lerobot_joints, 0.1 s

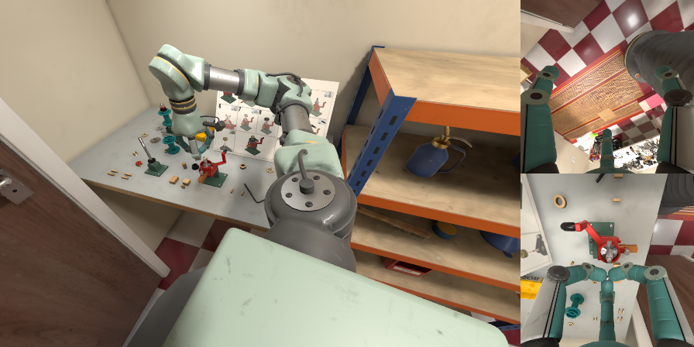R joints 77 75 -61 113 -138 136 101, 393 -423 122, 0 0 -100, 40 92 0, 4, tips 0 -10 132, 9 5 133, -9 5 132. L joints -11 119 30 123 -91 106 -81, 326 357 242, 0 0 -100, 0 -100 0, 142, tips 0 82 147, 71 -41 147, -71 -41 147. Torso joints 316. Base. Head -68 46. Camera 53 -75 503, 26 -65 -72, -93 -37 0
{"right_j1.pos": 77.1, "right_j2.pos": 74.7, "right_j3.pos": -60.7, "right_j4.pos": 113.2, "right_j5.pos": -137.7, "right_j6.pos": 135.7, "right_j7.pos": 100.8, "right_grip.pos": 3, "right_thumb_x.pos": 0.0, "right_thumb_y.pos": -9.8, "right_thumb_z.pos": 132.0, "right_index_x.pos": 8.9, "right_index_y.pos": 5.1, "right_index_z.pos": 132.5, "right_middle_x.pos": -8.9, "right_middle_y.pos": 4.9, "right_middle_z.pos": 132.0, "left_j1.pos": -10.6, "left_j2.pos": 119.3, "left_j3.pos": 29.7, "left_j4.pos": 123.2, "left_j5.pos": -90.7, "left_j6.pos": 105.9, "left_j7.pos": -80.6, "left_grip.pos": 100, "left_thumb_x.pos": 0.0, "left_thumb_y.pos": 82.0, "left_thumb_z.pos": 146.6, "left_index_x.pos": 71.1, "left_index_y.pos": -41.1, "left_index_z.pos": 146.5, "left_middle_x.pos": -71.1, "left_middle_y.pos": -41.0, "left_middle_z.pos": 146.5, "t1.pos": 316.4, "forward.pos": 0.0, "left.pos": 0.0, "turn_left.pos": 0.0, "pan.pos": -68.3, "tilt.pos": 45.9}

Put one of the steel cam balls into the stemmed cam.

{"right_j1.pos": 73.8, "right_j2.pos": 74.9, "right_j3.pos": -59.6, "right_j4.pos": 114.3, "right_j5.pos": -136.6, "right_j6.pos": 132.6, "right_j7.pos": 104.0, "right_grip.pos": 0, "right_thumb_x.pos": 0.0, "right_thumb_y.pos": -7.7, "right_thumb_z.pos": 130.5, "right_index_x.pos": 4.7, "right_index_y.pos": 3.3, "right_index_z.pos": 130.0, "right_middle_x.pos": -5.9, "right_middle_y.pos": 3.3, "right_middle_z.pos": 130.6, "left_j1.pos": -10.6, "left_j2.pos": 119.3, "left_j3.pos": 29.6, "left_j4.pos": 123.2, "left_j5.pos": -90.7, "left_j6.pos": 105.9, "left_j7.pos": -80.6, "left_grip.pos": 100, "left_thumb_x.pos": 0.0, "left_thumb_y.pos": 82.0, "left_thumb_z.pos": 146.6, "left_index_x.pos": 71.1, "left_index_y.pos": -41.1, "left_index_z.pos": 146.5, "left_middle_x.pos": -71.1, "left_middle_y.pos": -41.0, "left_middle_z.pos": 146.5, "t1.pos": 316.4, "forward.pos": 0.0, "left.pos": 0.0, "turn_left.pos": 0.0, "pan.pos": -68.2, "tilt.pos": 45.9}
